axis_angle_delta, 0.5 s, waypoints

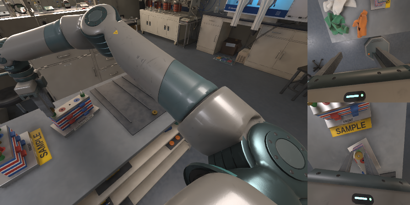R 733 -9 140, 0 0 -100, 93 -36 0, 39. L 385 379 380, -1 -1 -100, 0 -100 1, 128. Base. Head -43 42. Camera 116 -55 570, 54 -51 -67, -69 -73 0

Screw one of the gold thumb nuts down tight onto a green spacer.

right position: 0.0 0.0 0.1; rotation: 0.00 0.00 1.00 22.1
left position: 0.0 0.0 0.0
base: 0.0 0.0 0.0
head: 0.1 0.0
